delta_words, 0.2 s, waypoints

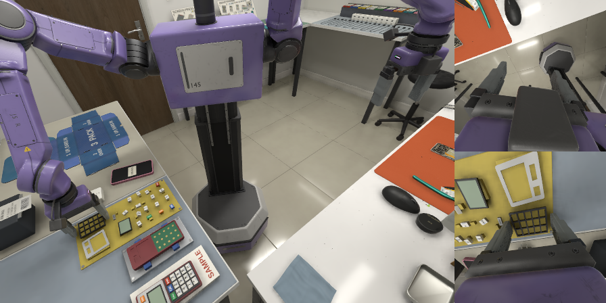R -444 539 316, 0 100 0, -82 0 -58, 79. L 425 302 507, 0 100 0, -99 0 -11, 94. Base. Camera 559, -5 67 74, 100 7 0

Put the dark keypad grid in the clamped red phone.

R up 9 ccw 1 close 15 L right 0 B500500500
